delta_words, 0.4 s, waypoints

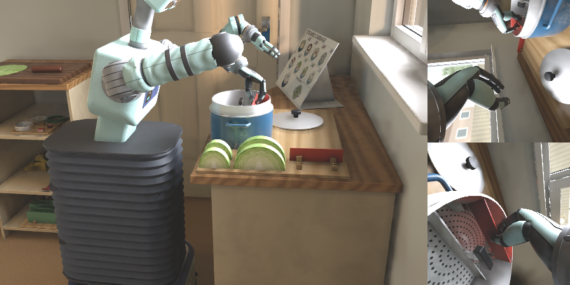R 123 445 1465, -4 91 -41, 100 0 -8, 0, tips 14 34 105, 18 45 105, 4 44 105. L 218 344 1711, 76 64 -11, -7 25 96, 20, tips 13 -23 104, 17 -56 106, 3 -56 106. Base. Camera 589, -1 37 93, 100 3 0

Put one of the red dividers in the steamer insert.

R left 1 down 3 near 1 tipaway 1 ccw 2t500511496i499494498m500496498 L right 0 tipaway 0t500501500 B500500500
